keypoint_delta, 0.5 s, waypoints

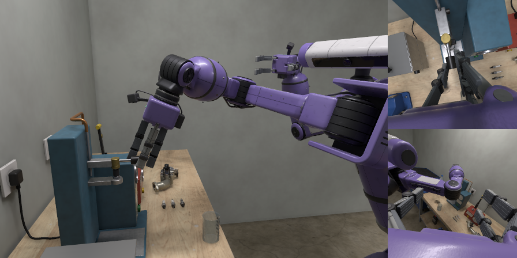R 315 -7 1074, -62 10 -78, -78 -7 62, 128. L -136 234 648, -38 92 -6, -15 0 99, 21. Camera 509, 0 23 97, 100 0 0

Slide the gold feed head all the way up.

R500500500 L500454500501500492499500508
